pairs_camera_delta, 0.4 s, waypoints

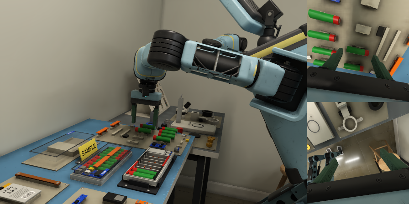R 461 -125 1649, -9 98 18, 40 -13 91, 110. L -37 78 1137, -9 98 18, -96 -13 24, 75. Base. Camera 341, 9 -98 -18

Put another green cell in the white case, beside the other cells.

R: position x=+0 y=+0 z=+0 | L: position x=-1 y=+18 z=+4 rotation rx=+0.1 ry=+0.0 rz=+0.1 | base forward=+0 left=+0 turn_left=+0.0
